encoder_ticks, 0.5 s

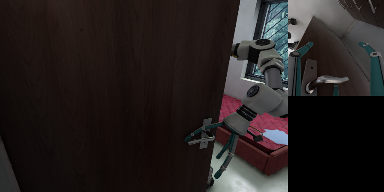R joints 93 -8 117 85 -131 -54 54, 365 -609 963, -39 -34 -85, -25 -85 46, 175, tips 0 -95 199, 82 47 200, -82 47 200. Torso joints 443. Base. Camera 515 -1159 1404, -61 71 -35, 75 66 0
3109,1955,3384,3015,560,1437,2665,175,0,-95,199,82,47,200,-82,47,200,443,0,0,2048

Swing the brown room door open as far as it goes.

3050,1989,3367,2888,489,1368,2709,174,0,-95,200,82,48,199,-82,47,200,442,0,0,2048
